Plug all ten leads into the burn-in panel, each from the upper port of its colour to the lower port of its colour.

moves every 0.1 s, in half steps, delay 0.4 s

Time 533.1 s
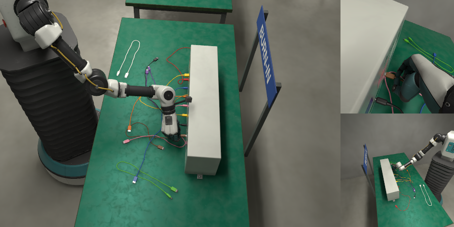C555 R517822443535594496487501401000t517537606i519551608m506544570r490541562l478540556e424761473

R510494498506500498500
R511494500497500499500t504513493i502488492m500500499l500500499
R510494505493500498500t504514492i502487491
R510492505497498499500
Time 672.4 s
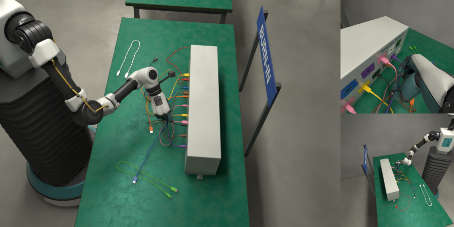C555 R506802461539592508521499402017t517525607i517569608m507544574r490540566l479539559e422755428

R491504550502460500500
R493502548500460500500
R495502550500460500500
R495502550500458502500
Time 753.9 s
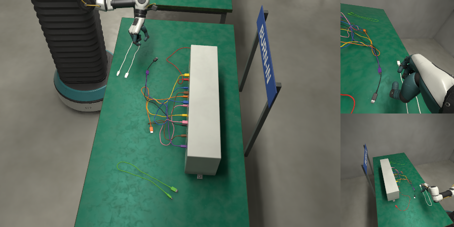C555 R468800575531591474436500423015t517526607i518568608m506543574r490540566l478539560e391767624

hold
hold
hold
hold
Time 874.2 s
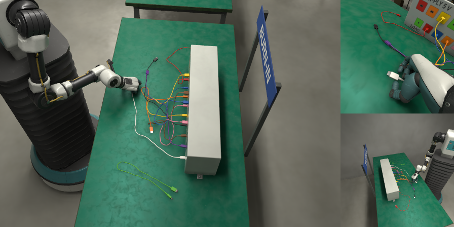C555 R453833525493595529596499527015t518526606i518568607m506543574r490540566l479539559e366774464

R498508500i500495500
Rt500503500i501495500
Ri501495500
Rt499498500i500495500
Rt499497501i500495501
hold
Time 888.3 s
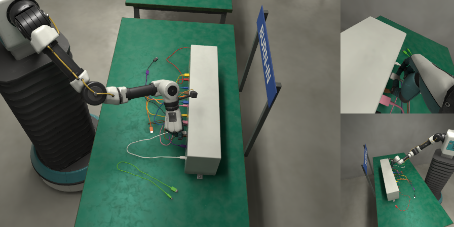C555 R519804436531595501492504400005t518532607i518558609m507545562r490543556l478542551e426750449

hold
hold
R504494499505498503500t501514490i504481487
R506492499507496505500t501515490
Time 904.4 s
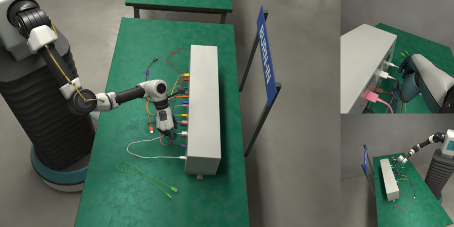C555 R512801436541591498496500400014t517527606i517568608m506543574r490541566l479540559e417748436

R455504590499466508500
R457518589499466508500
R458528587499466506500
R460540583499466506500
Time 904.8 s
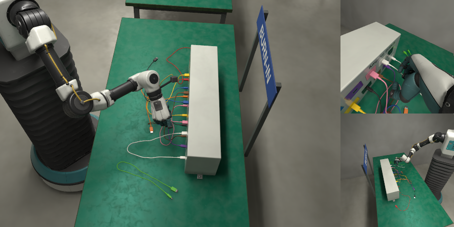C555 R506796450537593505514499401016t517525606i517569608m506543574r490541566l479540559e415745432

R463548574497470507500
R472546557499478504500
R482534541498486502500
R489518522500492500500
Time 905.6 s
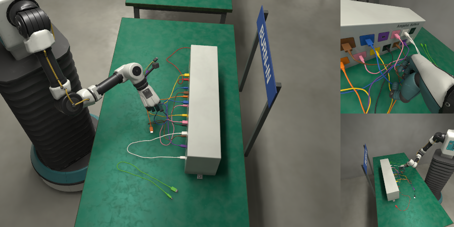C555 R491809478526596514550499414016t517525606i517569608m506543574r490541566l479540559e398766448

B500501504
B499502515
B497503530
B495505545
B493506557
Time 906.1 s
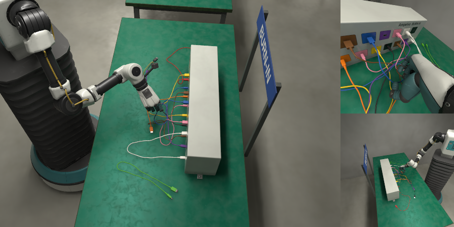C555 R491810478526596515551500414016t517525606i517569608m506543574r490541566l479540559e397766449

B493507566
B493507570
B492508570
B492507566
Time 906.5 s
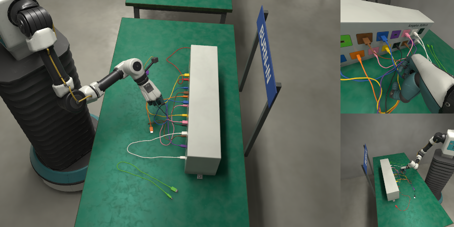C555 R492810491524596517558500418016t517525606i517569608m506543574r490541566l479540559e401766454

B494506559
B495505548
B496504534
B498502519
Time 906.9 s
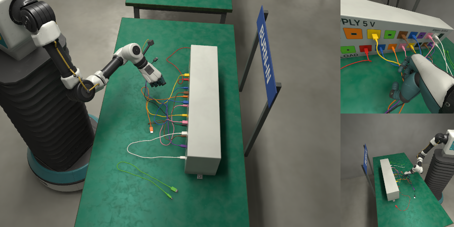C555 R490810521520596521573500432016t517525606i517569608m506543574r490541566l479540559e408766467

hold
hold
hold
hold
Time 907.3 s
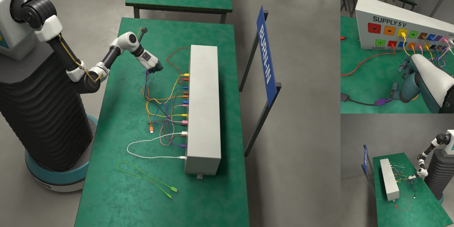C555 R484810543517596524582500443016t517525606i517569608m506543574r490541566l479540559e412766477

hold
R496506520
R493520542
R490532566
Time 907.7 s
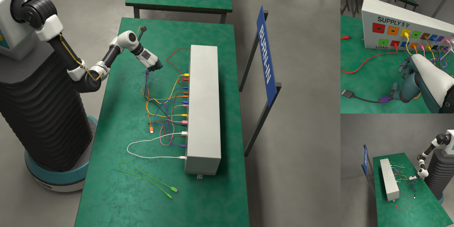C555 R484810544517596524583500444016t517525606i517569608m506543574r490541566l479540559e412766478

R486540579
R486542586500502500500
R486540581
R489530564
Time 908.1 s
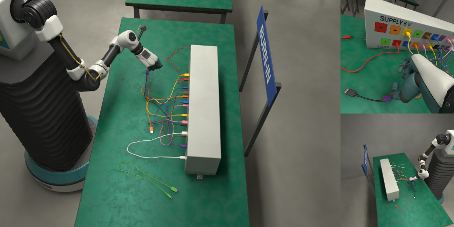C555 R484812548517596524583500444016t517525606i517569608m506543574r490541566l479540559e410769482

R492522546
R495510524
hold
hold
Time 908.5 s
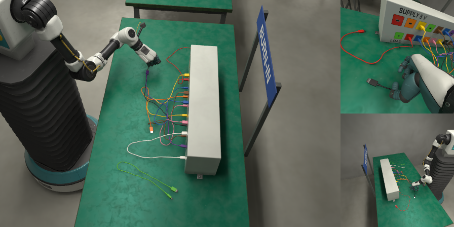C555 R481820564517596524582500443016t517525606i517569608m506543574r490541566l479540559e403773502

hold
hold
hold
R501498498
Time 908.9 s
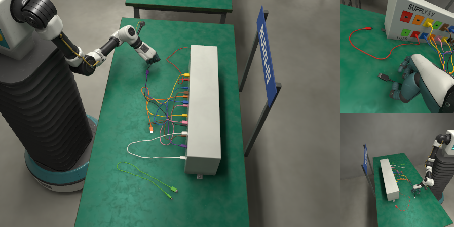C555 R480824570517596524582500443016t517525606i517569608m506543574r490541566l479540559e401773509

hold
hold
hold
R506512514
R515528527500498500500
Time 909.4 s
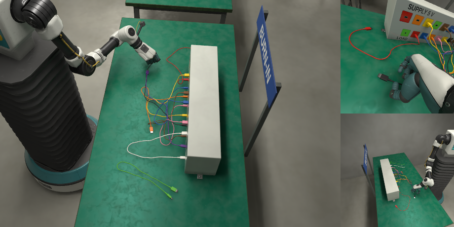C555 R481824570517596524582500443016t517525606i517569608m506543574r490541566l479540559e401773509

R518534531
R513532521
R505528510
R499524502
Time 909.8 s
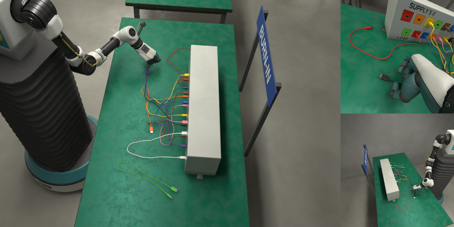C555 R482826571517596524582500443016t517525606i517569608m506543574r490541566l479540559e402773510

R498512499
hold
hold
Rt500504501i500496501
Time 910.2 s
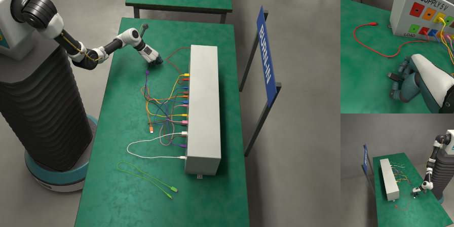C555 R484833575516596524583500444016t517525606i517569608m506543574r490541566l479540559e403771517

hold
Ri500495501
Rt500503500i501495500
Ri501495500
Rt500503500i501495500
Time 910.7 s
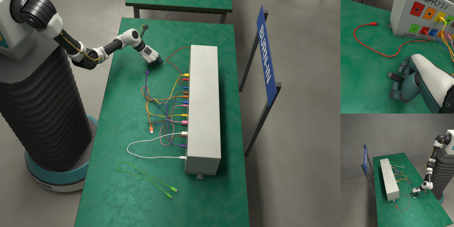C555 R484833575517595525583500444014t517526606i517567607m506543574r490541566l479540559e403771518

Rt499498501i500496501
Ri500496501
Ri500496501
Ri500495500
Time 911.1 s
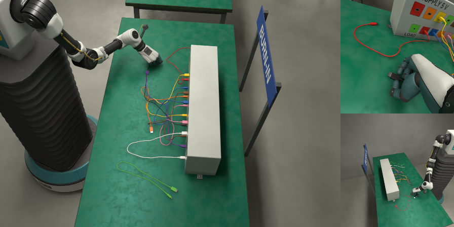C555 R484833575517595525583500444009t518529606i518562607m506543574r490541566l479540559e403771518

Ri500495500
Ri500499500
Rt500508498i501494497m500500499r500500499l500500499
Rt501515494i503488492m500500497r500500497l500500497
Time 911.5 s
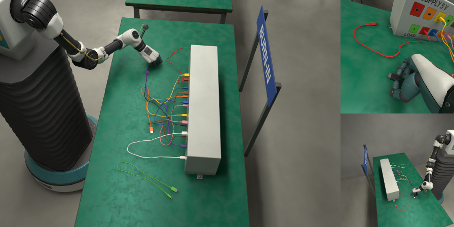C555 R485833575517595525583500444008t518528606i519558608m506543574r490541566l479540559e404771518

R494504498t502520491i504483488
R497494497m500500497r500500497
R497480497t502519489i505479486m500500497r500500497l501500498
R489462496m500500497l501501498
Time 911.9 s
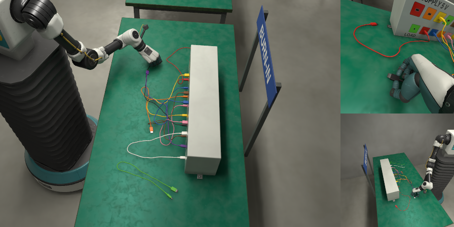C555 R485833575517595525583500444006t518529606i519557608m506543573r490541565l479540559e404771518

R476450497t500515491i504482488m500500497r499500497l501501498
R442460491t499510493i503486491m500500497r499500497l500500498
R415474484t498508494i503487492m500500497l500500498
R403480475500502500500m500500497r500501497l500500498
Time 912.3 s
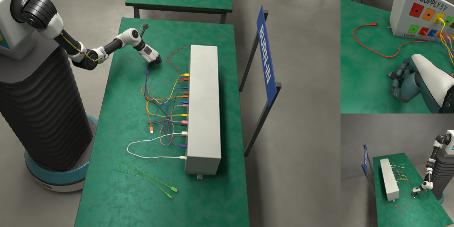C555 R484831575516596524583500444004t520532607i518558609m506543569r491541561l479540556e403771517

R416474466500504500500t498510493i503485490m500500497l500501498
R460464446500512500500t499513492i504483489m500501498
R507456429500518500500t499515491i504481488r500501499l500501499
R537450421499522502500t500516490i504480486m500501499r500502499
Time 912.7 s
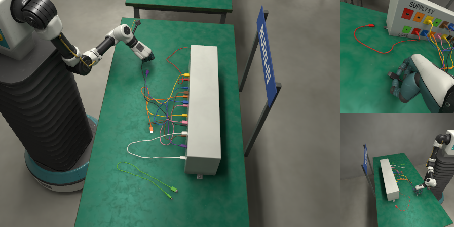C555 R472824573517596524583500444004t519532607i518558609m506544566r490540558l479540553e396774511

R540452424499520502500t500518488i505478484
R531458440498516499500t501516489i505480485
R519470458498512499500t500516490i504480486
R508482480t499511493i503484490m500501499r499501499l500501499
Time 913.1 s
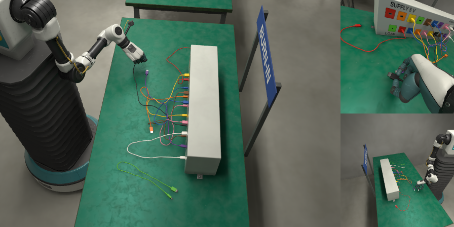C555 R466817561519595523577500437004t518532607i518558609m506544563r490542556l478541551e390776501

Rt499507495i503487492
hold
hold
hold
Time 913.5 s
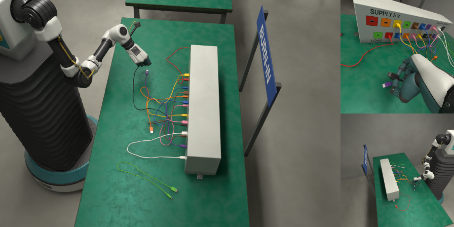C555 R472810549521596521570500429005t519532607i519558609m506545563r490543556l478542551e399774491

hold
hold
R499498502
hold
hold
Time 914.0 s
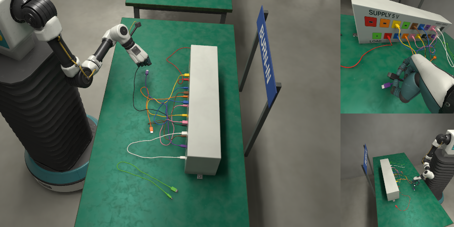C555 R473810549521596521570500429005t518532607i518558609m506546562r489544555l478543550e400773490

hold
B499498497
B495494487
B489488472
B483482457
B479476446
B475473438
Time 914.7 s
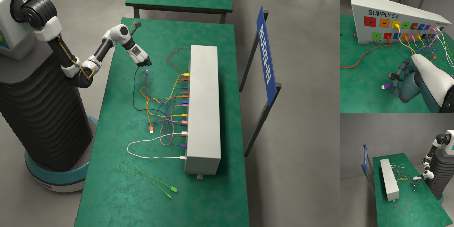C555 R473810548521596520570500428005t518532607i518558609m506546562r489544555l478543550e400773490

B473471433
B473471432
R494496504 B474472435
B476475440
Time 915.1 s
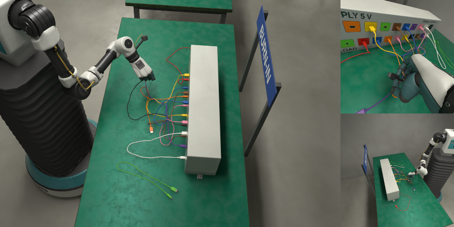C555 R481810519524596517559500420005t518532607i518558609m506546562r489544555l478543550e401773474

B480478448
B485483460
B491489475
hold
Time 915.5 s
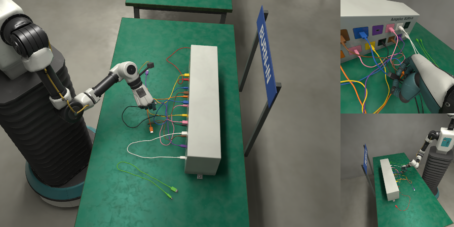C555 R484810474526596513542500409005t518532607i518558609m506546562r489544555l478543550e397773446

hold
hold
hold
hold
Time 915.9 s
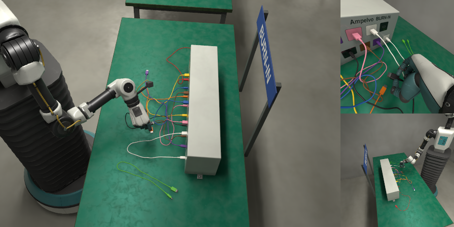C555 R482810451528596510533500406005t518532607i518558609m506546562r489544555l478543550e391774430

hold
hold
Rt498507495m500499501r500500501l500499501
hold
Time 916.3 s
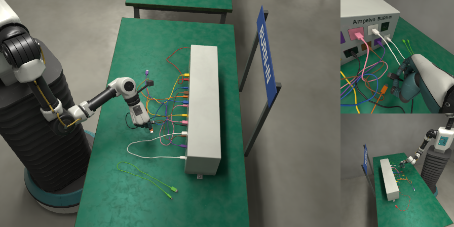C555 R482810452528596510533500406005t518532607i518558609m506546562r489544555l478543550e391773430

hold
hold
R510480488500504500500
R522462472500510500500
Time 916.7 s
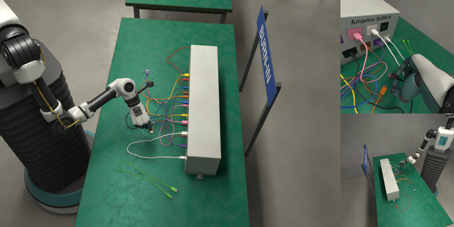C555 R482810451528596510533500406005t518532607i518558609m506545562r490544555l478542551e392773429

R540450454500518500500
R552450440500524500500
R560462430498530500500
R564480426498532502500
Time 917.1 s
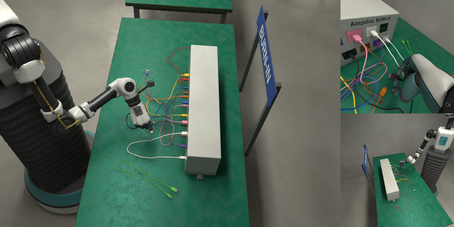C555 R482809451528596509532500405005t517532607i518558609m506545563r490544556l477542551e392773429

R562506426500530502500
R558524431500526500500t499508495i503486491l501500500
R543530447498520500500t500510494i504484489
R528526468498514500500t500512492i504482487
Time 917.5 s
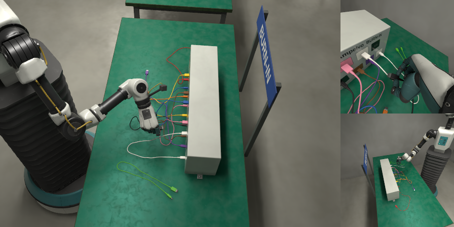C555 R493800439529596505517500401005t517532607i518558609m506545563r490544556l477542551e406766421

R514516484t500514491i504481486
R503504495500502498500t500513492
Rt500508494i503485490m500501499r500500499l500500499
Rt499506495i502487491
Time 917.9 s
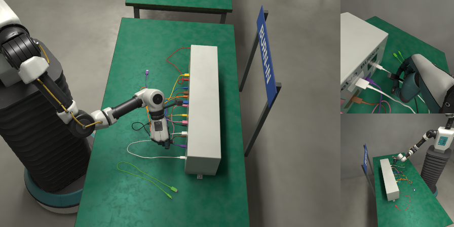C555 R504804424528596500498500400005t517532607i518558609m506545563r490544556l478542551e416761420

hold
Rm500500501
hold
hold
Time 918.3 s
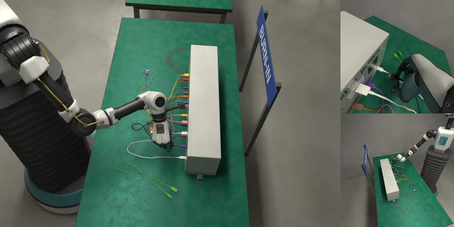C555 R506806422529596499495500400005t517532607i519558609m506545562r490544556l478542551e417761421

hold
hold
hold
Rt500506496i500487492l501500501
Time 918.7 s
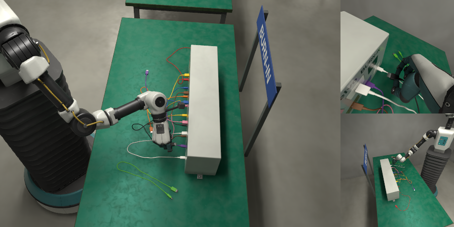C555 R506806422529596499495500400005t517532607i521558609m506546562r490543555l478542550e417761421

hold
hold
hold
hold
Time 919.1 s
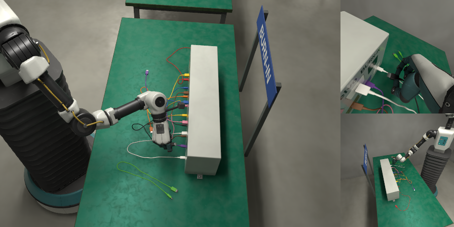C555 R506807422529596499495500400005t517532607i521558609m506546563r490543555l478542550e417761421

Rt501507495
hold
hold
R508496501499504494500
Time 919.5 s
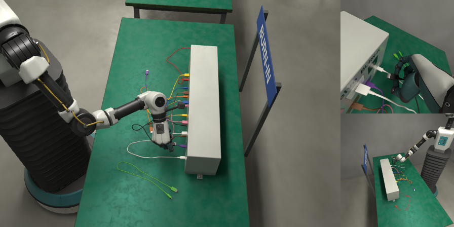C555 R506807422529596499495500400005t517532607i524557609m506546563r490544555l478542551e417761421

R518494499498506488500t502507496
R528494500500508484500
R530494500499510482500
R530492500499510482500
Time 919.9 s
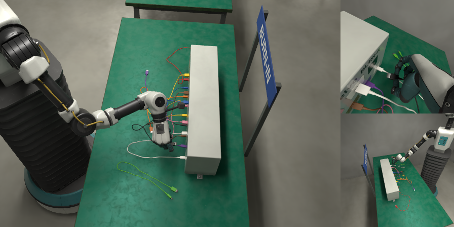C555 R506806422529596498495500400004t517532607i524557609m506546563r490544555l478542551e417761421

R528492498498508484500
R522492499498506488500
R514496500499504492500t502507495
hold
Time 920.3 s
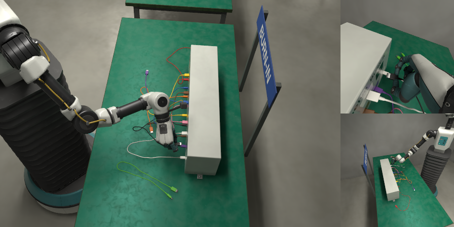C555 R513806422539592496489500401005t518532608i524557609m506546563r490544555l478542551e419761425

hold
hold
hold
Rt503507495i497487491
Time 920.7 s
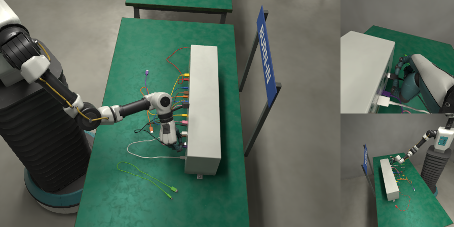C555 R517805421545589493485500401005t518532608i524557609m506546563r490544555l478542551e421760428

R498494500
hold
Rt503508495
Rt503511493i498484489
Rt502509494i497486490
Rt502507495i498487492
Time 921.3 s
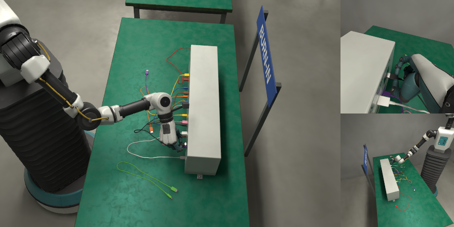C555 R517805421545589493485500401005t519532608i524557609m506546563r490544555l478542551e421760428

Ri501488493
hold
Ri499487492
Ri502488493
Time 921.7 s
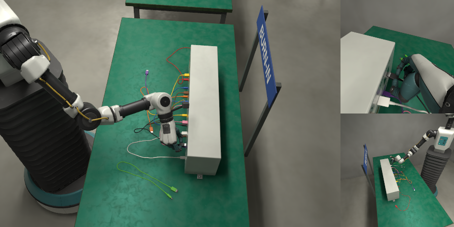C555 R517805421546589493485500401005t521532607i520558609m506546563r490544555l478542551e421760428

hold
Rt500510494i498485489
Rt500508495i498486490
Rt501507496i500488492
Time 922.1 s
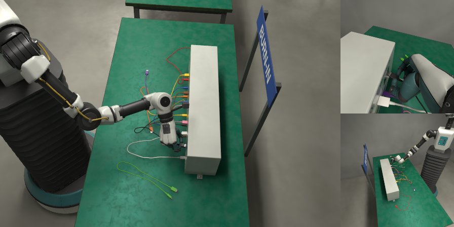C555 R517805421546589493485500401005t522532607i520558609m506546563r490544555l478542551e421760428

Ri501488493
Rt501508495i499486491
Ri497487491
Ri501488493
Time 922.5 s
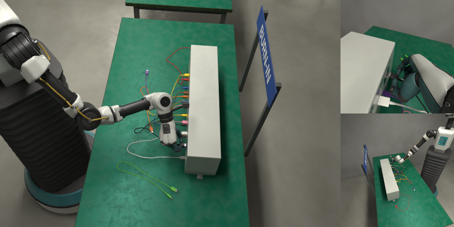C555 R517805421546589493485500401005t521532607i520558609m506546563r490544555l478542551e421760428

Rt499508495i502489494
Ri502489493
hold
hold
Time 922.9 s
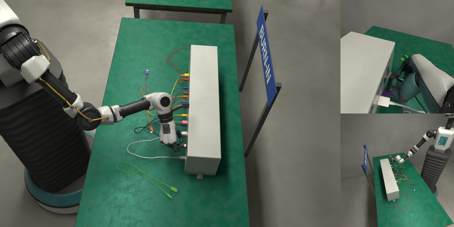C555 R517805421546589493485500401005t522531607i518557609m506546563r490544555l478542551e421760428

hold
hold
hold
hold
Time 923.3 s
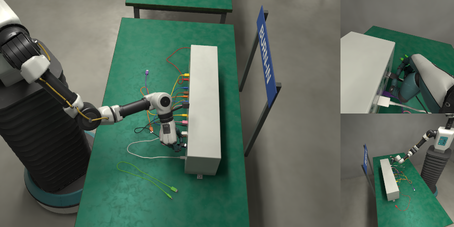C555 R517805421546589493485500401005t522532607i520557609m506546563r490544555l478542551e421760428

hold
R496496503t500506496
R498496502504500499500
hold
R500496500498500500500
R502496500490500501500i499489494
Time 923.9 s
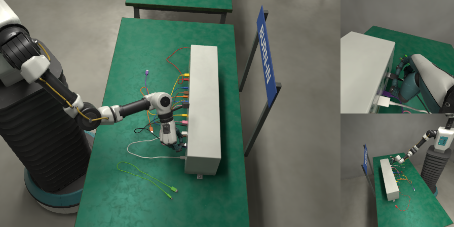C555 R517805421546589493485500401005t521532607i521557609m506546563r490544555l478542551e421760428

R502496502494500501500
R502496502502500500500t500505496i499490494
Rt501507495i502489493
Rt499505496i502491494
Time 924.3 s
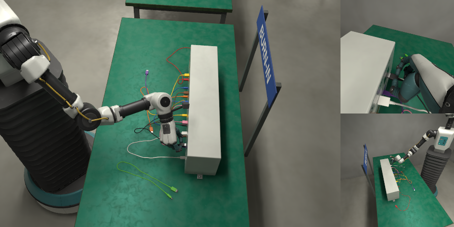C555 R517805421545589494485501401005t521532607i521557609m506546563r490544555l478542551e421760428

Rt499507495i502489493
R500496502t500509495i501487492
Rt499505496i501490494
Rt499506496i502490494
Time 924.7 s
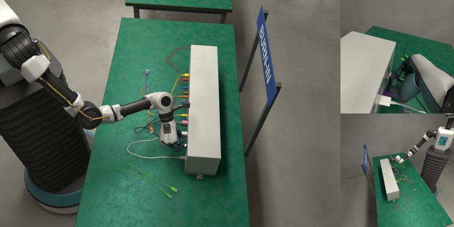C555 R518805421545589493485500401005t521532607i518557609m506546563r490544555l478542551e422760429

Rt499505496i502491495
R496498501500498500500
R492498501500494500500
R492496499500492500500t498504496
